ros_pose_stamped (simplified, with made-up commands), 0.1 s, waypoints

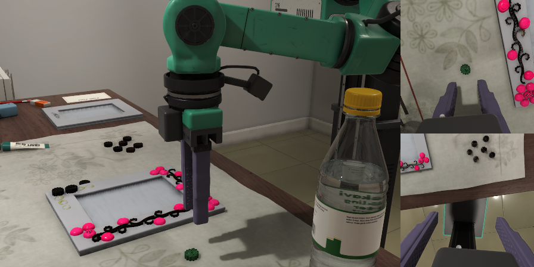R 391 11 1118, 0 0 -100, 0 -100 0, 80. L 473 422 908, -1 -1 -100, 7 -100 1, 28. Camera 603 887 1171, -27 -91 -32, -96 28 0
right_pose: {position: {x: 0.3909, y: 0.0111, z: 1.1180}, orientation: {x: 1.000, y: 0.000, z: -0.001, w: 0.000}}
right_gripper: {position: 0.0800}
left_pose: {position: {x: 0.4735, y: 0.4219, z: 0.9082}, orientation: {x: 0.999, y: 0.037, z: -0.005, w: 0.004}}
left_gripper: {position: 0.0280}

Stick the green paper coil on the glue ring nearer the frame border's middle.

right_pose: {position: {x: 0.3905, y: 0.0114, z: 1.1181}, orientation: {x: 1.000, y: 0.000, z: 0.000, w: 0.000}}
left_pose: {position: {x: 0.4780, y: 0.4240, z: 0.8879}, orientation: {x: 0.999, y: 0.042, z: 0.000, w: 0.001}}
